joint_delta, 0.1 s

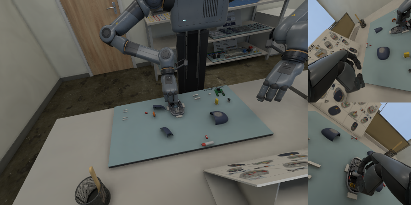R joints 16 67 -66 131 -3 -65 88, 428 -166 785, 5 1 -100, 100 -3 5, 0, tips 17 33 108, 25 54 110, 6 44 65, -13 41 59. L joints 65 76 -84 117 67 -32 20, 559 159 876, 0 0 -100, -70 71 0, 4, tips 18 -32 108, 25 -61 109, 6 -43 74, -13 -40 67. Torso joints 639. Base. Camera 992 -180 1259, -77 -11 -63, -3 99 -14

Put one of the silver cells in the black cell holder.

R520470482493493432475500t501505498i500496497m500500500r500500500 L500500500499501500499501t500500500i500500500m500500500r500499500
